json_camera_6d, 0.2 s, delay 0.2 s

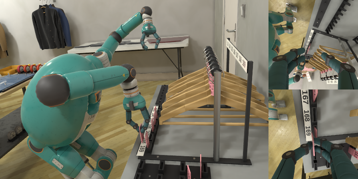R 26 156 953, 24 93 29, 95 -15 -29, 0, tips 0 -8 145, 12 7 146, -12 7 146. L 101 -255 1419, 11 97 -23, 99 -11 2, 42, tips 0 30 145, 12 -29 147, -12 -29 146. Base. Camera 547, -10 -94 -33
{"right": {"position": [0.026, 0.156, 0.953], "rotation": [0.224, -0.344, 0.912, 0.945, -0.151, -0.289], "gripper": 0.000, "thumb": [0.000, -0.008, 0.145], "index": [0.012, 0.007, 0.146], "middle": [-0.012, 0.007, 0.146]}, "left": {"position": [0.101, -0.255, 1.419], "rotation": [0.002, 0.233, 0.972, 0.994, -0.107, 0.024], "gripper": 0.042, "thumb": [0.000, 0.030, 0.145], "index": [0.012, -0.029, 0.147], "middle": [-0.012, -0.029, 0.146]}, "base": [0.000, 0.000, 0.000]}

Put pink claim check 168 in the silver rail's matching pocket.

{"right": {"position": [0.053, 0.140, 1.022], "rotation": [0.216, -0.346, 0.913, 0.939, -0.184, -0.292], "gripper": 0.000, "thumb": [0.000, 0.001, 0.141], "index": [0.012, 0.000, 0.143], "middle": [-0.012, 0.000, 0.143]}, "left": {"position": [0.102, -0.255, 1.419], "rotation": [0.002, 0.234, 0.972, 0.994, -0.107, 0.024], "gripper": 0.041, "thumb": [0.000, 0.030, 0.145], "index": [0.012, -0.028, 0.147], "middle": [-0.012, -0.029, 0.146]}, "base": [0.000, 0.000, 0.000]}
